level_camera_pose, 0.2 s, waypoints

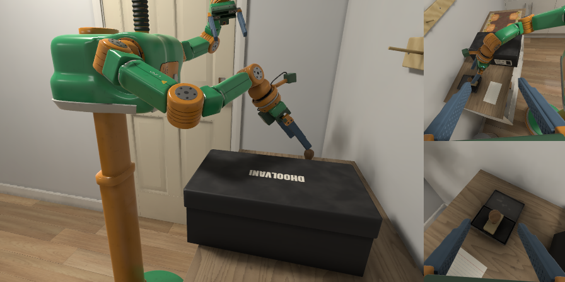R 242 248 682, 65 75 13, 19 0 -98, 80. L 56 -25 877, 17 64 -75, -98 16 -9, 80. Camera 1264, 0 35 94, 100 -1 0
R561562420565575513519500402080 L514494469517564425402516491080

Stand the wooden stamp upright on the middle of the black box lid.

R562563421565575513519500402056
